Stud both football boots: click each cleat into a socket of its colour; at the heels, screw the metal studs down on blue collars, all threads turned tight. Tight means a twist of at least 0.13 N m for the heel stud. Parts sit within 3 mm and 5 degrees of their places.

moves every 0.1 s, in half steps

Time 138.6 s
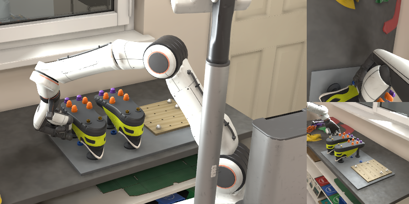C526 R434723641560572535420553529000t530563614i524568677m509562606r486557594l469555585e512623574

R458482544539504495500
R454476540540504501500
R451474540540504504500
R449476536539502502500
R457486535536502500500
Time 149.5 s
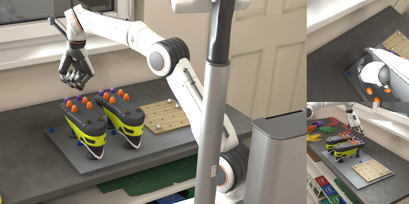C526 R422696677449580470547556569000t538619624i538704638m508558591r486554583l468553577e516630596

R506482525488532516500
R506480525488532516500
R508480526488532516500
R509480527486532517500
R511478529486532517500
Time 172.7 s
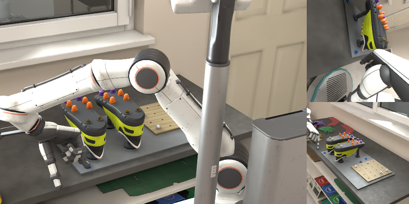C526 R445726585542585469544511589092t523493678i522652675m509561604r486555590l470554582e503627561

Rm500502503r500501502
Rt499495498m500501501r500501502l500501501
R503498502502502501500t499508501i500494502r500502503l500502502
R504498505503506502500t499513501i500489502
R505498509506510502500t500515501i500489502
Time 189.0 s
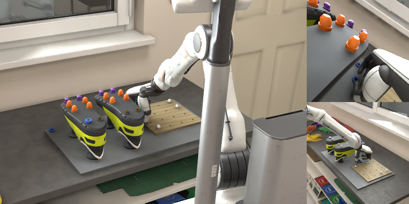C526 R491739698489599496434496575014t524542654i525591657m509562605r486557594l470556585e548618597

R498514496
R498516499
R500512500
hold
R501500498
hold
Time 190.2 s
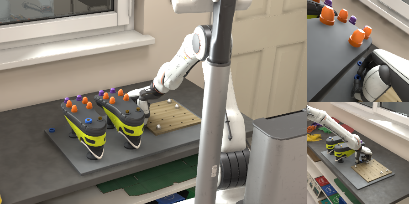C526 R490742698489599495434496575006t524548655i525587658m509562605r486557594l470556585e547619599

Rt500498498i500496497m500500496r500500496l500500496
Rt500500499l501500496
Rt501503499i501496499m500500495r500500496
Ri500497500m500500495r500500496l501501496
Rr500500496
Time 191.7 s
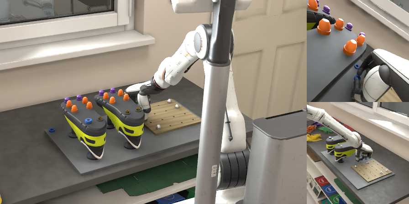C526 R490737699489599497434494575007t524546654i525585657m509563593r485559583l469558575e548617596

R494424511512500504500
R494406505513498505500
R496396489512494504500
R499398466508490503500
R503408444502488501500
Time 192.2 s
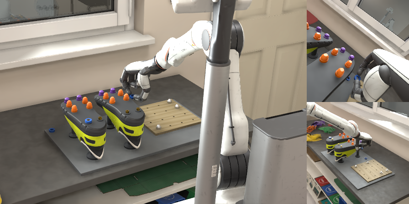C526 R489710696485598508431484570007t524546654i525585657m509563593r485559583l469558575e552611583

R509420426497488500500
R515440413494488498500
R519458404490488497500
R525476400487490495500
R527494404485492493500
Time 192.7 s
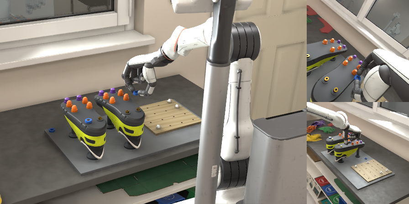C526 R493697672487599501424489564007t524546654i525585657m509563593r485559583l469558575e559606562

R523506419485494493500i501496499r500501499
R518512438488494493500
R512510461491496495500
R506506482
hold
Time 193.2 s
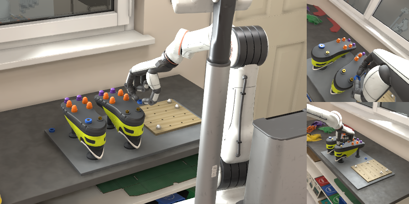C526 R497699660490599495422495562006t524546654i526583657m509563593r486560582l469558575e561605553

Rt500504500i500496498
R500500500498500499500t500503500i500498499m500500501r500500501l501500501
Rm500500502r500499502l501499502
Rm500499503
R498502496r500499502
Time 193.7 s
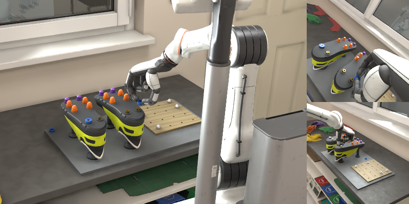C526 R497699660491599494422496562006t524546655i525583657m509562595r486559585l470557577e561605553

R493510489
R490516487
R493514489
R498512493
R500508497
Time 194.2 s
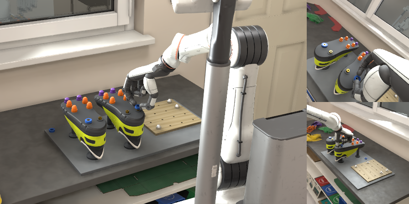C526 R495703658491599494422497562005t524546655i525584657m509562596r486559585l470557577e561605553

R501508498
R501512498
R500512500
hold
Rt501503499i501497498
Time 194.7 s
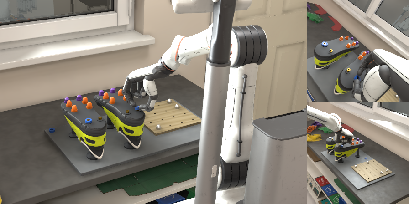C526 R495704658490599494422496562005t524547654i525584656m509562596r486559585l470557577e561605554

R501502498m500501499r500501499
Ri500496498m500501498r500501498l500500499
R501502498t500501500i500498500m500500499r500500499
Rt499500500i500500501m500499501r500499501l500500501
Rt499499500i500501500l500500501
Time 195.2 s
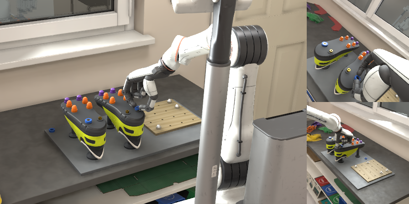C526 R495705658490599494422496562005t524547654i526584657m509562595r486558585l469557577e561605554

Rt500498500i500502500
Rt500497500i500503500
R501498498t500497500i500503500
R501492498t500496500i499506500m500500504r500500503l501500502
R500484500t500498501m500500507r500498504
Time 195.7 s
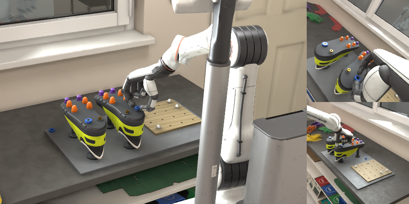C526 R495704657490599494422496562012t524542654i525590657m509562598r486558587l469557578e561605553

R502478501i499503500m500500507r500498504l500500502
R503476500m499500505r500500503l500500502
R501480498r500500503l500500502
Rm500500502r500500503l500500502
Rr500500503l500500502
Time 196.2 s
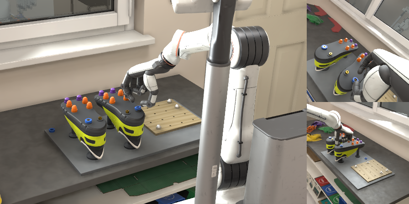C526 R495700657491599494422496562013t524542655i524592657m509561605r486557593l469557581e562605552

Rl500500502
hold
Rl501499501
R503498500500502500500t500498500i500502500l501499501
R504498495500508497500
R507500491501516496500l501499501
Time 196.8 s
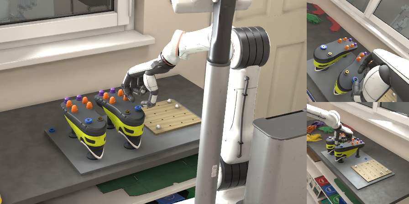C526 R495700657491599494425498566016t524540655i524593657m509561605r486557594l470556584e562605551

R511500483503522492500
R513498480505528491500
R513498480505530491500
R511498483505528491500
R508498486503522492500
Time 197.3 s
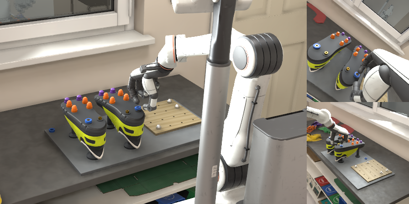C526 R498700653498600499444500583016t524540655i524593657m509561605r486557594l470555584e567606541

R506498489502516494500
R504500495502508497500
R501500498501502498500
hold
hold
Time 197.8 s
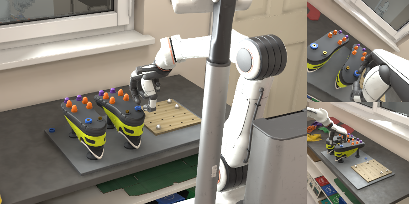C526 R499700652500600500448500586016t524540655i524594657m509561605r486557594l470555584e569607539

hold
hold
R503506500
R503514500
R503516500
R500510500
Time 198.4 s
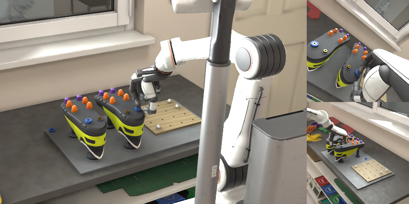C526 R499703652500600500448500586016t524540655i524594657m509561605r486557594l470555584e569607540

R500500500
R501490498
R503476500
R502466501
R500476500
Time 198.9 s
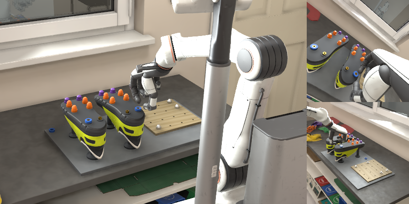C526 R499698652500600500448500586016t524540655i524594657m509561605r486557594l470555584e569607539

R500492500
hold
hold
hold
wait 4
R493496522500494500500t500502499i500498499
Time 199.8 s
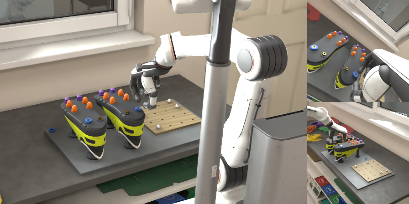C526 R499697652500600500448500585016t524540655i524593657m509561605r486557594l470555584e570607539

R486490547501488498500t501506498i501495498m500500498r500500497l500500498
R477488571501484498500t500503499i500498499m500501500r500500499l499500500
R470490583502480501500t500505498i500496498m500500498r500501497l500500498
R467496594503478502500t501508497i501492497m500500495r500500496l501501496
R465502597508476503500t501509497
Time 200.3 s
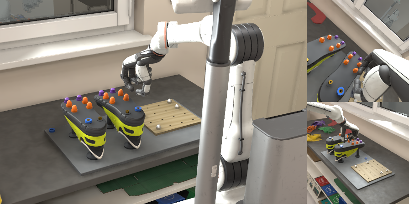C526 R491696674501600501433500574003t525549652i526585653m509562601r486557590l470556581e559605558

R465512597509474505500t499495502i499504502m499500503r500500503l500500503
R466520593511474506500m500500503r500500503l500499502
R466530590511476506500t499491503i499506503m500500503r499500503l500500503
R465540587512476507500t500497501m500501502r499500502l500500502
R470554581512476507500
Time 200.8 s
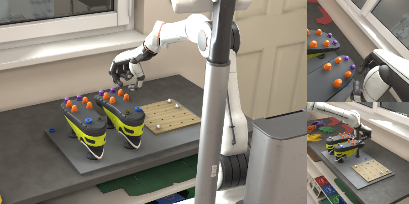C526 R482704699497600508417493555013t524542654i525591656m509562604r486557593l469556584e549611584

R475566572511478506500r500500501
R481580554503486502500m500500501
R487592533496494502500
R493594515493498499500
R498586506491500498500
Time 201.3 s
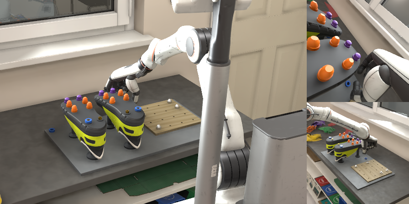C526 R478728710496600505412494547013t524542655i525591657m509562605r486557594l469556585e543623604

R500566500494502498500
R501548498496502499500
R500534497
R500526500
R501516498500500500500
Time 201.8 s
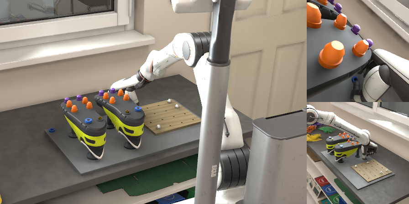C526 R477739710497600501412497548013t524542655i525591657m509562605r486557594l469555585e541628610

hold
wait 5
R500496497
hold
hold
hold
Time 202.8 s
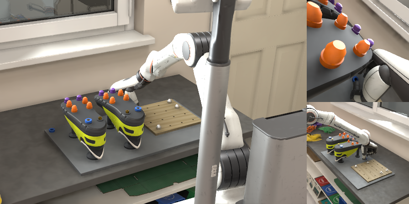C526 R477739709497600501412497548013t524542655i525591657m509562605r486557594l469555585e541628610

R501508498
R503516500
R503518500
R501512498
hold
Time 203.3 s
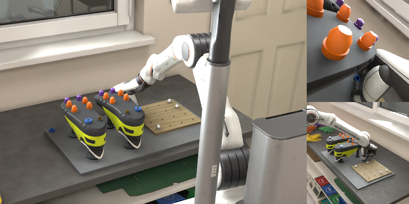C526 R478743709497600501412497548013t524542654i525591656m509562605r486557594l469555585e541630611

hold
Rt500502500i500497500
Rt501508500i501492500
Rt501501500i500499500
Rt500502499i500497499m500500497r500500497l501500497
Rt500501499m500499495r500500496l501501496
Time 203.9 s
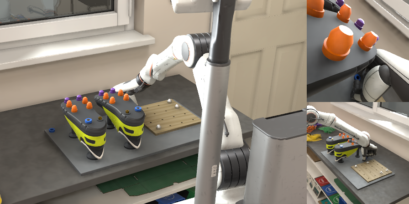C526 R477743709497600501412497548008t525546654i525588656m509562605r486557593l469555584e541630611

Rr500500496
Rt500502500i500498499m500500495r500500496l501501496
Rt500502500i500497499m500500495r500500496
Rr500501496l500501497
Rm500500496r500501496l500501497
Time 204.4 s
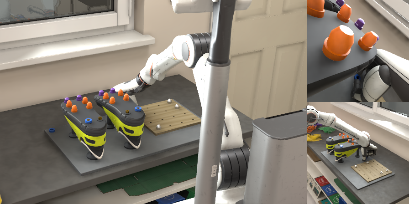C526 R477743709497600501412497548005t525547654i525586656m509561596r486557586l470557578e541630611

Rt500502499m500501497l500501497
Rr500501498
R501498498m500501499r500502498
R501492498m500501499
R501482498
R501476498
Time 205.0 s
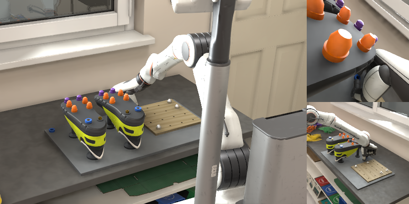C526 R477741709497600501412497548006t525547654i525586656m509563593r486559583l469558575e541629611

R502470497
R502454497
R502432497
R502412491
R502398484
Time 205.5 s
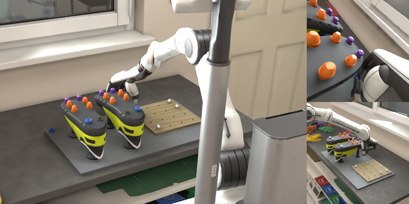C526 R478727708496600501412496548006t525547654i525586656m509563593r486559583l469558575e543624605

R505392474
R508392461
R511402443
R513418424
R517444407
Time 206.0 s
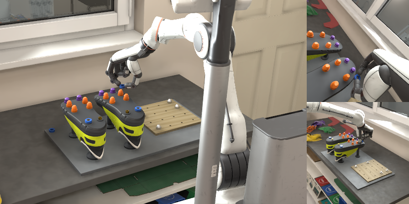C526 R480700696496600502413496548006t524547654i525586656m509563593r486559583l469558575e548613588

R520466396
R520490389
R520504386
R521512392
R519512401
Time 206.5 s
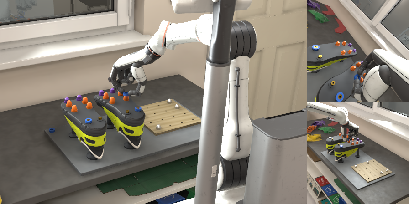C526 R484697670496600502413495548006t524547654i525586656m509563593r486559583l469558575e557606563

R516512421
R511510443
R506506469
hold
hold
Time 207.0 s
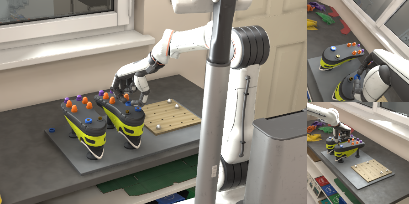C526 R487699655496600502413496548006t524547654i525586656m509563593r486559583l469558575e562605552

hold
hold
R501500498
hold
hold
R501500498
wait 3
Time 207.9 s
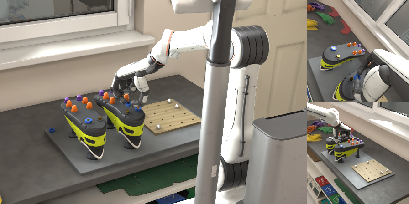C526 R487700655497600501412497548006t524547654i525586656m509563593r486559583l469558575e562605553

R501508493
R497516488
R495518486
R497514490
R501512496502500501500
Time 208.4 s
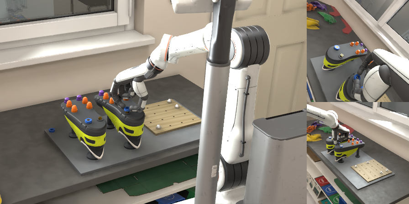C526 R486703652497600501412497548006t524547654i525586656m509563593r486559583l469558575e562605552

R501508498
R501508498
R501508498
hold
hold
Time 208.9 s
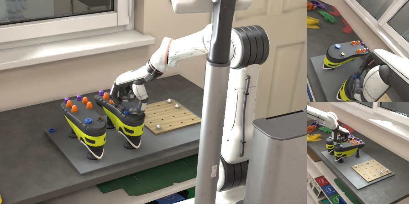C526 R486706652496600502412496548006t524547654i525586656m509563593r486559583l469558575e562605553

hold
hold
hold
R502498501
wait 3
Rt500501500i500499500
R503500500t499500500i500499500
